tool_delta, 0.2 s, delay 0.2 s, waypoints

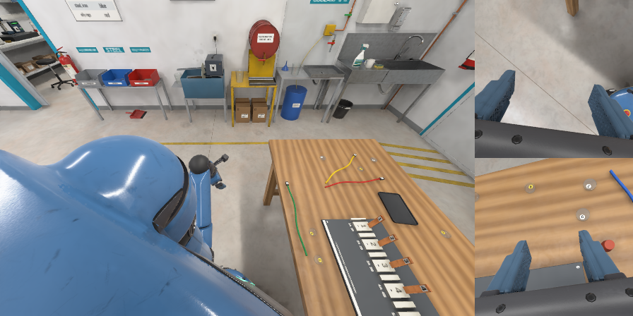R 703 574 -29, 65 76 2, 0 2 -100, 62. L -94 638 462, 19 90 39, 46 27 -84, 94. Base. Head 42 47. Camera 772, 0 73 68, 100 0 0

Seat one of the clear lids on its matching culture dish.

R589598578480506518493 L500500500 B500500500
